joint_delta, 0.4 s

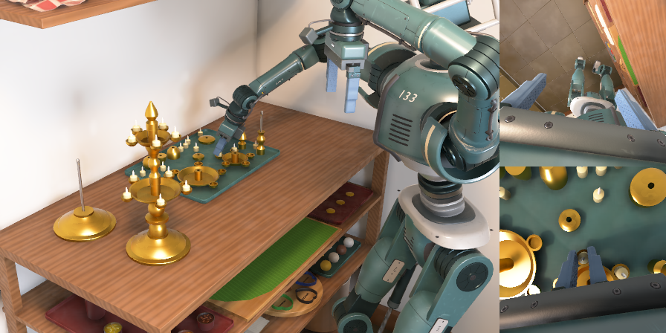R joints 95 79 -122 93 -113 46 55, 467 -524 42, 37 -19 -91, -46 -89 0, 17. L joints 154 38 -110 104 -38 101 -118, 316 156 468, 0 0 -100, 0 -100 0, 110. Torso joints 449. Base. Camera 738 1327 921, -18 -88 -45, -98 19 2

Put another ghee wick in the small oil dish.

R498499499499499498501515 B500500500
